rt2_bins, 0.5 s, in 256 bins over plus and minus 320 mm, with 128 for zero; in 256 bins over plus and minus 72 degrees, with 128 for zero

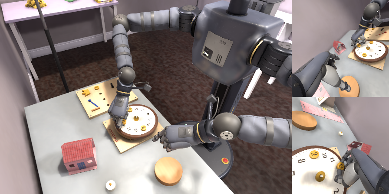R 540 -86 44, 0 0 -100, 80 59 0, 12, tips 18 28 107, 17 65 108, 7 45 63, -10 43 56, -22 42 51. L 487 162 155, -1 -28 -96, -79 60 -16, 65, tips 15 7 124, 15 -102 125, 6 -44 74, -10 -40 66, -22 -39 59. Base. Camera 787 428 726, -43 -60 -68, -82 57 1

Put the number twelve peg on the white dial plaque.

0 128 129 126 128 128 128 255 128 130 128 128 127 127 128 128 128 128 128 128 128 128 128 128 128 128 128 128 128 81 128 128 128 128 128 128 128 128 128 128 128 128 128 128 128 128 128 128
